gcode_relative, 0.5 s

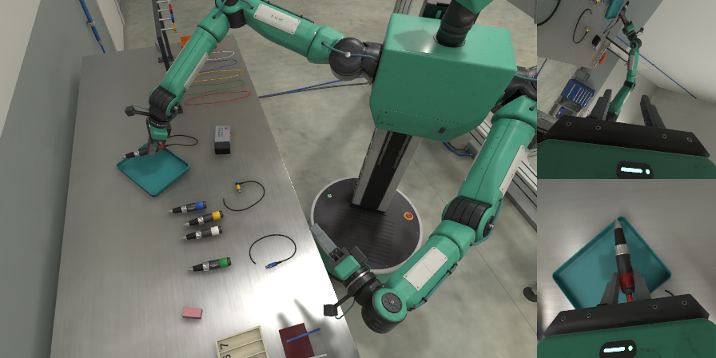R 367 -846 60, 28 -35 -90, -78 -63 0, 25. L 610 -207 239, -63 -78 1, 33 -25 91, 52. Camera 999 -200 936, -57 -19 -80, -31 95 0

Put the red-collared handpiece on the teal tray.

T1 G91 G1 X3.1 Y-11.0 Z-34.9 A0.0 B0.0 C0.0 S0.0
T2 G91 G1 X0.0 Y-0.1 Z-0.1
